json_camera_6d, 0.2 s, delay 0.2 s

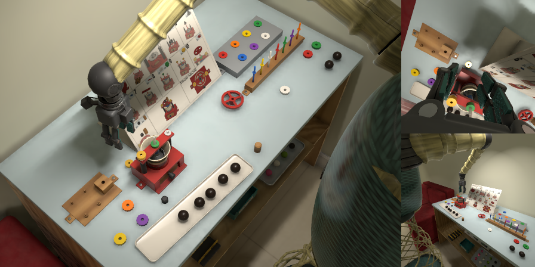R -225 1 1318, 0 57 82, 46 -73 50, 52. Base. Camera 2062, 0 -56 -83
{"arm": {"position": [-0.225, 0.001, 1.318], "rotation": [-0.890, -0.375, 0.258, 0.455, -0.734, 0.504], "gripper": 0.052}, "base": [0.000, 0.000, 0.000]}

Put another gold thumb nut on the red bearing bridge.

{"arm": {"position": [-0.230, 0.033, 1.374], "rotation": [-0.906, -0.349, 0.241, 0.424, -0.746, 0.514], "gripper": 0.052}, "base": [0.000, 0.000, 0.000]}
